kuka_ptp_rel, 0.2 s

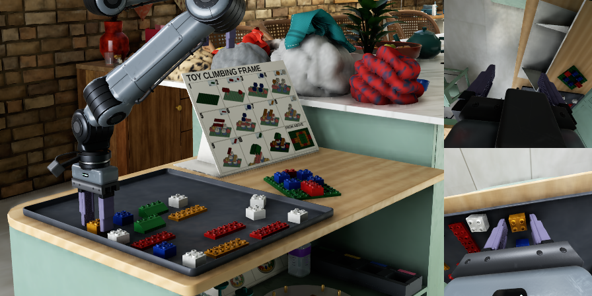R joints -11 34 -113 79 34 -45 83, -169 -200 26, 0 0 -100, -4 100 0, 48. L joints 23 -6 -13 82 1 -105 13, 546 118 326, 0 0 -100, 0 -100 0, 94. Torso joints 683. Base. Camera -1076 -1389 540, 72 66 -24, 68 -74 0

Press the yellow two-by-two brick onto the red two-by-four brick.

R: PTP_REL {A1 -0.01, A2 0.08, A3 0.02, A4 0.01, A5 -0.02, A6 0.06, A7 0.02}
R: GRIP(20.5)
